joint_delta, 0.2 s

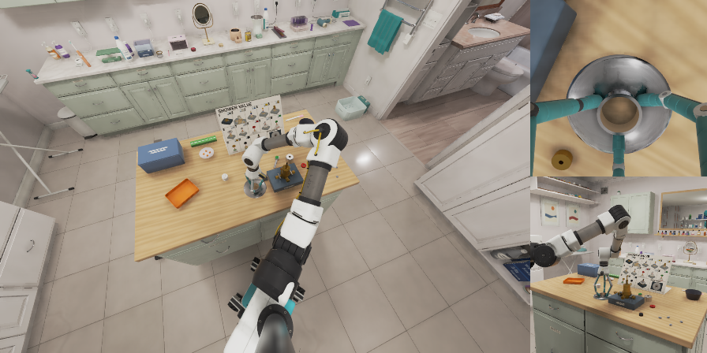R joints -5 122 -25 110 -65 51 134, 374 -471 897, 0 0 -100, 61 79 0, 48, tips 0 -29 198, 27 16 199, -27 16 199. Torso joints 327. Base. Head -59 58. Camera 57 -70 1838, 27 -45 -85, -85 -52 0

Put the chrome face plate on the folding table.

R501502500500503501504501t500499500i500500500m500500500 B500500500
